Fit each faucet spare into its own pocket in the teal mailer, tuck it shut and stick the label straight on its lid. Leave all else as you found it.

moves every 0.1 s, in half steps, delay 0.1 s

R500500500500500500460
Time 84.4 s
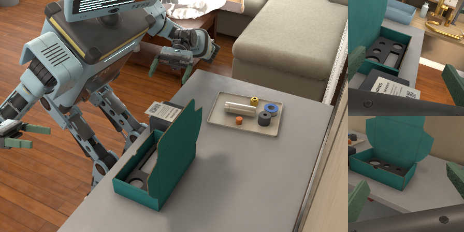C541 R402688442599507489493458409110e330735503 L490686513470519407405496530110e531723620

R508498502503496499460
R521496503506490496460
R534492503512482494460
R545488504517474493460
R553486506520470492467
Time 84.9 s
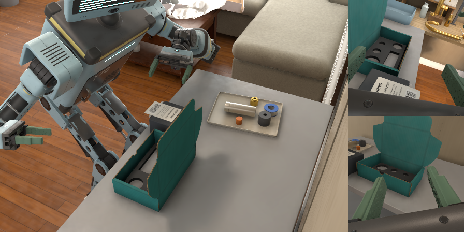C541 R408687443600505499501464407052e330735499 L490686513470519407405496530110e531723620

R555484506518470491500
R555484506518470491500
R552484507520470492500
R552484507520470492500
R553484506520470492500
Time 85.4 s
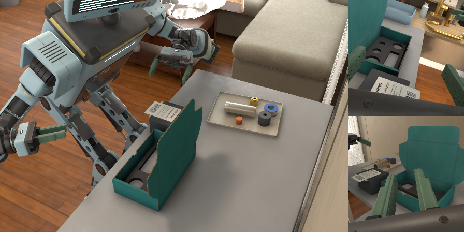C541 R424682445595493530528482406026e335731479 L490686513470519407405496530110e531723620

R555484506520472492500
R556482507521472493500
R560480509522472495500
R565476512521472497500
R571474514523472502500
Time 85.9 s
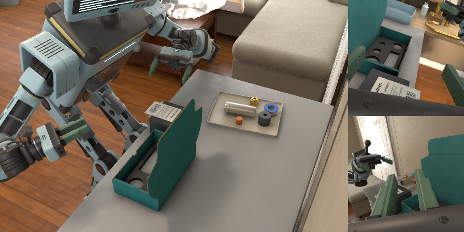C541 R438678446584480550550496414026e343728467 L490686513470519407405496530110e531723620

R576470517524474505500
R582466520524478510500
R586464524525480517500
R584464528522486524500e538434440
R579464529517492528500
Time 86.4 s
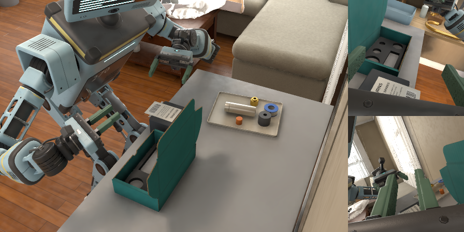C541 R460669452573475563568520429026e355717449 L490686513470519407405496530110e531723620

R572466530515496529500
R565466531512500530500
R554472526508502529500
R539480521505502522500
R523488513502502514500
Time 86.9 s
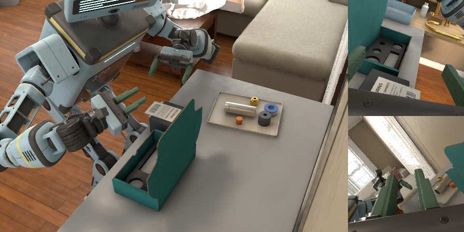C541 R478660460577489563560546435026e366699437 L490686513470519407405496530110e532723620

R508494506501502507500
R502498501
hold
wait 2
B500499500
B500497501
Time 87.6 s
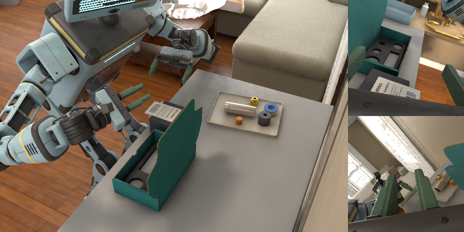C541 R479660461578491562558548434026e367698437 L490686513470519407405496530110e532723620

B500496501
B500494501
B500493502
B500492502
R500500500 B499492502
